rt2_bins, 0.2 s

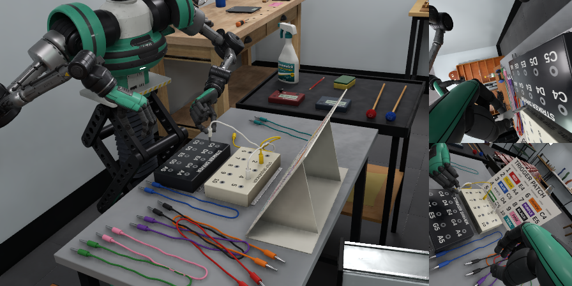R 368 -298 1043, -1 0 -100, 74 67 0, 18, tips 15 30 124, 21 63 125, 4 63 125, -12 64 122, -27 66 109. L 372 -21 931, 72 -44 -53, 51 86 -1, 2, tips 16 -34 125, 16 -57 125, 6 -45 63, -10 -43 56, -22 -42 51. Base. Camera 1230 -990 1550, -58 67 -46, 78 63 -7

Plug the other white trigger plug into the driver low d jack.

0 128 128 128 128 128 128 207 128 128 128 128 128 128 128 128 128 128 128 128 128 128 128 129 127 122 121 118 128 255 128 128 128 128 128 128 128 128 128 128 128 128 128 128 128 128 128 128
